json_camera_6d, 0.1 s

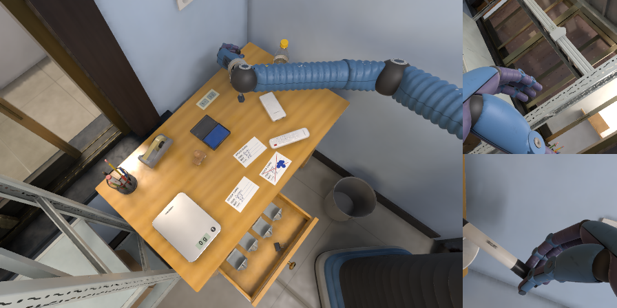R 23 -376 1011, 36 -53 76, -90 -41 14, 17, tips 14 26 145, 23 57 143, 6 58 142, -10 52 137. L 21 472 510, -44 -88 20, 90 -43 9, 116, tips 15 27 139, 23 -111 142, 6 -111 142, -11 -111 137. Camera 1788, -4 -38 -92
{"right": {"position": [0.023, -0.376, 1.011], "rotation": [-0.236, 0.741, 0.628, -0.902, -0.407, 0.142], "gripper": 0.017, "thumb": [0.014, 0.026, 0.145], "index": [0.023, 0.057, 0.143], "middle": [0.006, 0.058, 0.142], "ring": [-0.010, 0.052, 0.137]}, "left": {"position": [0.021, 0.472, 0.510], "rotation": [-0.001, -0.218, -0.976, 0.899, -0.428, 0.095], "gripper": 0.116, "thumb": [0.015, 0.027, 0.139], "index": [0.023, -0.111, 0.142], "middle": [0.006, -0.111, 0.142], "ring": [-0.011, -0.111, 0.137]}}

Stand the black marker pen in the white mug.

{"right": {"position": [0.026, -0.417, 1.028], "rotation": [-0.154, 0.665, 0.731, -0.920, -0.367, 0.140], "gripper": 0.003, "thumb": [0.016, 0.042, 0.144], "index": [0.021, 0.046, 0.139], "middle": [0.006, 0.052, 0.140], "ring": [-0.010, 0.052, 0.138]}, "left": {"position": [0.022, 0.472, 0.510], "rotation": [0.000, -0.217, -0.976, 0.899, -0.428, 0.096], "gripper": 0.116, "thumb": [0.015, 0.027, 0.139], "index": [0.023, -0.111, 0.142], "middle": [0.006, -0.111, 0.142], "ring": [-0.011, -0.111, 0.137]}}
